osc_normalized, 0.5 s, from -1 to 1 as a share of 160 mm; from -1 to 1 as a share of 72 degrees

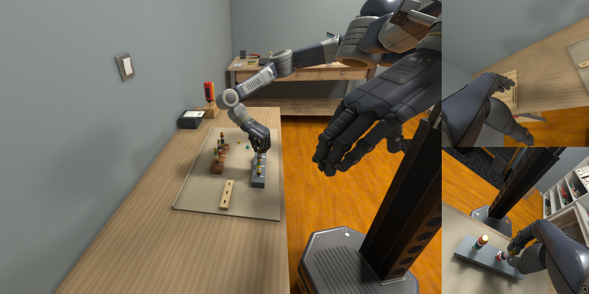R 450 -214 922, 0 1 -100, -89 45 1, 5, tips 15 35 125, 24 55 126, 6 56 125, -10 40 65, -22 39 59. L 443 230 1206, 0 0 -100, -100 0 0, 96, tips 15 12 123, 21 -106 124, 4 -106 125, -13 -107 122, -28 -104 102. Base. Camera 669 457 1402, -9 -83 -55, -98 15 -8

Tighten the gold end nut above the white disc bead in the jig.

[-0.009, -0.007, 0.003, -0.004, 0.005, -0.831, 1.00, 0.000, 0.016, -0.003, -0.006, -0.010, -0.002, -0.005, -0.017, -0.002, 0.000, 0.000, -0.017, 0.006, 0.004, -0.017, 0.000, -0.004, 0.001, 0.000, 0.000, 0.000, -1.00, 0.000, 0.000, 0.000, 0.000, 0.000, 0.000, 0.000, 0.000, 0.000, 0.000, 0.000, 0.000, 0.000, 0.000, 0.000, 0.000, 0.000, 0.000]
